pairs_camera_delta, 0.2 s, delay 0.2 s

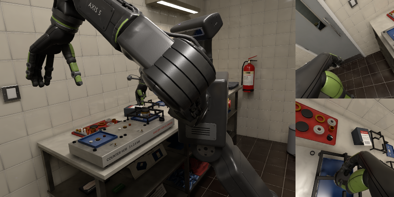R -44 33 1315, 17 99 0, -42 7 91, 13, tips 15 33 125, 24 61 126, 7 61 126, -10 40 66, -21 39 60. L -225 -44 505, 7 97 21, 92 2 -39, 96, tips 15 12 123, 21 -106 124, 4 -106 125, -13 -107 122, -28 -104 102. Base. Camera 1350, -6 -98 -21

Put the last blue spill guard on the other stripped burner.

R: position x=+77 y=-21 z=+66 rotation rx=+0.3 ry=+5.3 rz=+1.2 grip=-1 thumb thumb_x=+0 thumb_y=+0 thumb_z=+0 index index_x=+0 index_y=+0 index_z=+0 middle middle_x=+0 middle_y=+0 middle_z=+0 ring ring_x=+0 ring_y=+0 ring_z=+0 little little_x=+0 little_y=+0 little_z=+0 | L: position x=+0 y=+0 z=+0 rotation rx=+0.0 ry=-0.1 rz=+0.1 | base forward=+0 left=+0 turn_left=+0.0
